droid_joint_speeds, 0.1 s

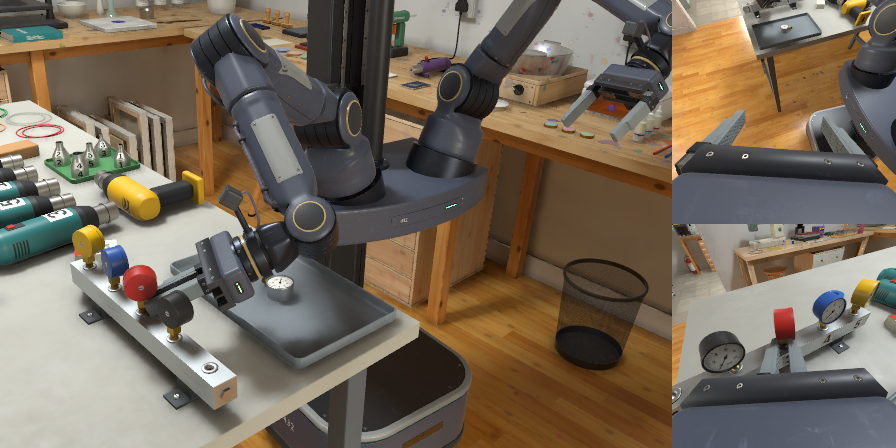R joints 61 42 36 87 66 -89 126, 357 -696 71, -31 -87 -37, -94 34 0, 12. L joints -5 25 0 86 29 77 70, 463 64 215, -14 -74 -66, -96 27 -11, 110. Torso joints 409. Camera 1061 -972 545, -70 56 -44, 61 79 5

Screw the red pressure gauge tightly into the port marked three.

[-0.26, 0.34, -0.04, -0.71, 0.26, -0.53, -0.01, 0.92, 0.00, 0.00, 0.00, 0.01, 0.00, -0.01, -0.01, 0.00, 0.004]
